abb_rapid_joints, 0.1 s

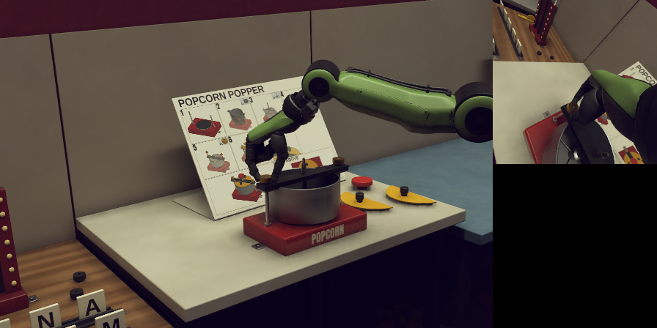R joints 54 13 53 -69 9, 743 -313 147, 4 -5 -100, 95 -30 5, 8, tips 12 31 124, 16 62 125, 7 45 63, -10 43 56. Torso joints 752. Base. Camera 697 896 528, 7 -96 -28, -100 -5 -5
MoveAbsJ [54.3,12.9,53.2,-69.0,8.8], vmax, fine, tool0;
g_MoveTo 7.6;
Set_thumb [11.6,31.0,123.9];
Set_index [16.4,62.4,125.1];
Set_middle [6.7,44.9,62.7];
Set_ring [-10.3,43.3,55.8];
Set_torso [752.4];
Set_base [0.0,0.0,0.0];

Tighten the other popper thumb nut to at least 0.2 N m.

MoveAbsJ [54.0,13.7,53.3,-69.2,15.2], vmax, fine, tool0;
g_MoveTo 0.0;
Set_thumb [24.0,74.2,99.7];
Set_index [24.5,21.3,101.0];
Set_middle [6.6,44.9,62.7];
Set_ring [-10.3,42.4,56.4];
